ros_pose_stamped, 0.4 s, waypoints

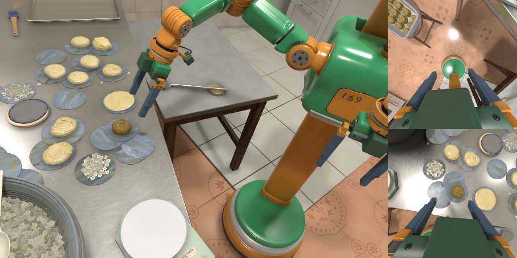R 342 -516 906, 31 -26 -91, -64 -77 0, 80. L 329 -11 962, 0 0 -100, 0 -100 0, 80. Camera 778 -191 1394, -64 -23 -73, -45 88 12
right_pose: {position: {x: 0.3420, y: -0.5162, z: 0.9059}, orientation: {x: 0.921, y: -0.330, z: 0.194, w: 0.072}}
right_gripper: {position: 0.0800}
left_pose: {position: {x: 0.3292, y: -0.0107, z: 0.9623}, orientation: {x: -1.000, y: 0.000, z: 0.001, w: 0.000}}
left_gripper: {position: 0.0800}

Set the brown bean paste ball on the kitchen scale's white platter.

right_pose: {position: {x: 0.3539, y: -0.5516, z: 0.8529}, orientation: {x: 0.865, y: -0.424, z: 0.251, w: 0.094}}
left_pose: {position: {x: 0.3292, y: -0.0108, z: 0.9621}, orientation: {x: -1.000, y: 0.000, z: 0.001, w: 0.000}}
